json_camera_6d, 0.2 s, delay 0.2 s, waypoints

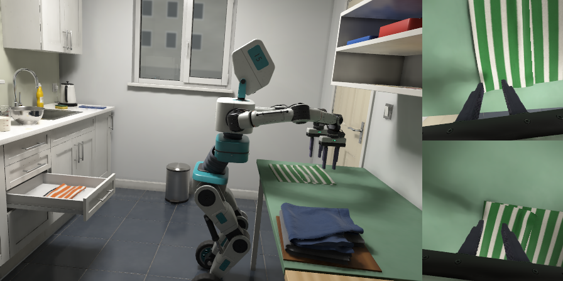R 638 143 1824, -6 98 20, -100 -6 -1, 43. L 640 91 2070, -6 98 21, -100 -6 -1, 43. Base. Camera 1353, 7 -98 -20
{"right": {"position": [0.638, 0.143, 1.824], "rotation": [-0.001, 0.203, -0.979, -0.998, -0.058, -0.011], "gripper": 0.043}, "left": {"position": [0.640, 0.091, 2.070], "rotation": [-0.005, 0.206, -0.979, -0.998, -0.060, -0.008], "gripper": 0.043}, "base": [0.000, 0.000, 0.000]}

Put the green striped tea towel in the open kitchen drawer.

{"right": {"position": [0.664, 0.155, 1.831], "rotation": [0.000, 0.204, -0.979, -0.994, -0.109, -0.022], "gripper": 0.043}, "left": {"position": [0.663, 0.106, 2.067], "rotation": [-0.005, 0.202, -0.979, -0.993, -0.113, -0.018], "gripper": 0.043}, "base": [0.000, 0.000, 0.000]}
